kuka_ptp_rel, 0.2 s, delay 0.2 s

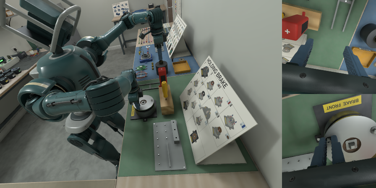R joints 105 13 -113 117 -86 66 -86, 318 -5 88, 0 1 -100, -11 99 1, 11. L joints 112 49 -96 101 -74 98 -121, 451 232 265, 0 0 -100, -12 99 0, 62. Torso joints 424. Base. Camera 526 -527 637, -24 73 -64, 97 14 -20

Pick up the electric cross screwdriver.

R: PTP_REL {A1 -0.03, A2 -0.04, A3 -0.01, A4 -0.08, A5 0.02, A6 0.00, A7 -0.05}
R: GRIP(19.9)
L: PTP_REL {A1 -0.56, A2 -5.22, A3 0.49, A4 -2.45, A5 0.41, A6 -0.75, A7 2.70}
